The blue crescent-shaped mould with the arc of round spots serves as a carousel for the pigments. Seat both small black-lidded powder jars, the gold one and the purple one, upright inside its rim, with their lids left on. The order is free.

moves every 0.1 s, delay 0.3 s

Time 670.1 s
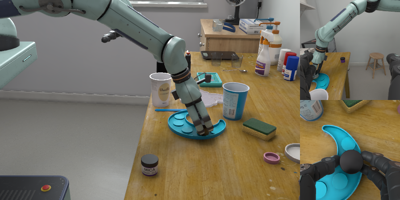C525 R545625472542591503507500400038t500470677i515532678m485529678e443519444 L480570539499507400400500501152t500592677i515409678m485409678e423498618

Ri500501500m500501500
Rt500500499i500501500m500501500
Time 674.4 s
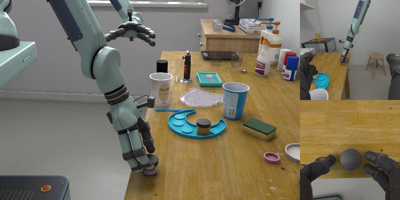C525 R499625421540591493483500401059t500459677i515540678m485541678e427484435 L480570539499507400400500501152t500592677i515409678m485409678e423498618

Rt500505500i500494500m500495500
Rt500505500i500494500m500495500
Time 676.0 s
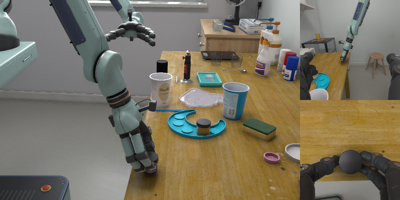C525 R500623422540591493484500401038t500468676i515530678m485527678e426484431 L480570539499507400400500501152t500592677i515409678m485409678e423498618

R519484548500493500500
R520488551500493500500
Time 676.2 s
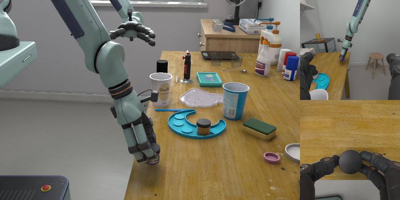C525 R503618429540591495487500401038t500468676i515530678m485527678e423481428 L480570539499507400400500501152t500592677i515409678m485409678e424498618

R520492552500492500500
R520494552501492500500
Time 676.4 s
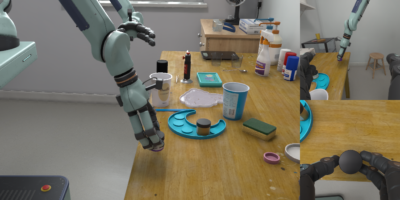C525 R506614439541591496492500400038t500468676i515530678m485527678e424481430 L480570539499507400400500501152t500592677i515409678m485409678e423498618

R520497552501493500500
R521498551500493500500
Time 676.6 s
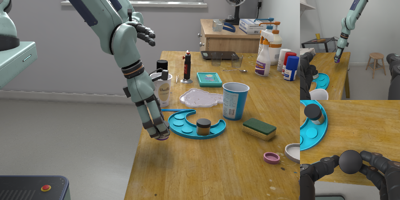C525 R511612450541591498497499400038t500468676i515530678m485527678e426483432 L480570539499507400400500501152t500592677i515409678m485409678e423498618

R520501552500493500500
R519504551500493499500e515518524
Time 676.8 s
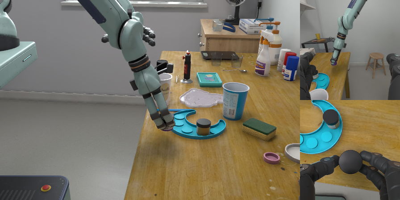C525 R515611461540592501503500400038t500468676i515530678m485527678e428485435 L480570539499507400400500501152t500592677i515409678m485409678e423498618

R517508545500493499500e514519524
R514510536500494500500e512519519
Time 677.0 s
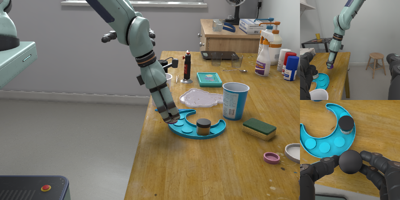C525 R518611469540592502507500400038t500468676i515530678m485527678e430487437 L480570539499507400400500501152t500592677i515409678m485409678e423498618

R510511524501496500500
R505511512501498499500
